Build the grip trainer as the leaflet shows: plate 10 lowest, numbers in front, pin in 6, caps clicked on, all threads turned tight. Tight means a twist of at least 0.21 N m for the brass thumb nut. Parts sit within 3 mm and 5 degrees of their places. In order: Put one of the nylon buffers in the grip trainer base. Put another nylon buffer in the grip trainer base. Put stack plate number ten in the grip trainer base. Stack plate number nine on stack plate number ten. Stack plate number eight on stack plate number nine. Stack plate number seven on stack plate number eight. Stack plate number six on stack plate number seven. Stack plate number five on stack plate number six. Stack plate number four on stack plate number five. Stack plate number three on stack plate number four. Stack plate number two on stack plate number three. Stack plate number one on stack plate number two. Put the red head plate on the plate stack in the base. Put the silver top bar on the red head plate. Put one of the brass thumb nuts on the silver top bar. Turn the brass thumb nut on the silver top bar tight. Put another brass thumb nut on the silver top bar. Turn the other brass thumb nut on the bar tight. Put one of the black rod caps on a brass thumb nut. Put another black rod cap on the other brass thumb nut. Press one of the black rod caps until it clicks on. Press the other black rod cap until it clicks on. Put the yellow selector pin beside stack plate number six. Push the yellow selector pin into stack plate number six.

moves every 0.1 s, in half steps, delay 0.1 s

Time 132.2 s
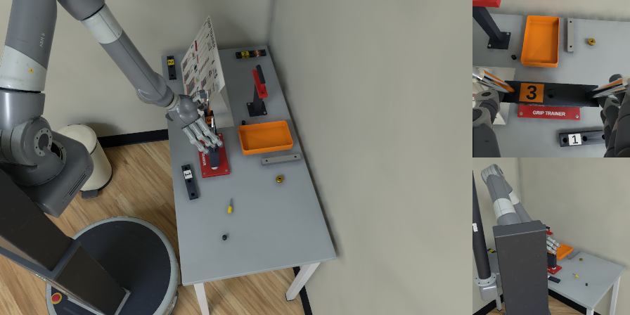C557 R483764454560579513520500402143t500415677i530595676m500581679r470595676e396624456

R500538500
R502520499t500527504m500456503
Rt500509502m500485503
R499502498t500499500m500501500
Rt500498500m500502500
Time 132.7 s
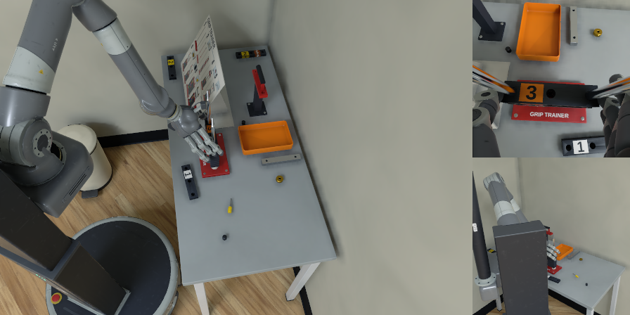C557 R484772454560579513520501402144t500414676i530595676m500582679r470595676e398630459

Rt500497501m500503501
Rt500497501m500503501
R500500500t500495500i500515492m500505500r500514493
Ri500520489r500517491
Ri500520488r500521488
